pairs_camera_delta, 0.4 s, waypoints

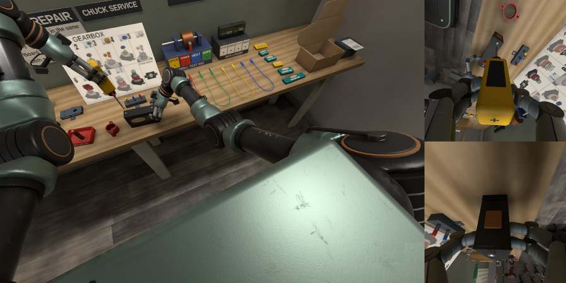R -293 -141 758, -62 46 63, 24 88 -40, 36, tips 0 -29 129, 12 25 131, -12 25 130. L -395 -229 537, 28 21 94, -71 -61 35, 36, tips 0 27 145, 12 -26 146, -12 -26 146. Base. Camera 650, 0 -49 -87

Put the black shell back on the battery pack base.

R: position x=+1 y=+2 z=+2 rotation rx=+0.0 ry=-0.1 rz=+0.0 grip=-15 thumb thumb_x=+0 thumb_y=+13 thumb_z=-5 index index_x=+0 index_y=-12 index_z=-5 middle middle_x=+0 middle_y=-12 middle_z=-6 | L: position x=+0 y=+0 z=-2 rotation rx=+0.1 ry=-0.1 rz=+0.1 grip=-15 thumb thumb_x=+0 thumb_y=-27 thumb_z=-11 index index_x=+0 index_y=+21 index_z=-7 middle middle_x=+0 middle_y=+22 middle_z=-8 | base forward=+0 left=+0 turn_left=+0.0
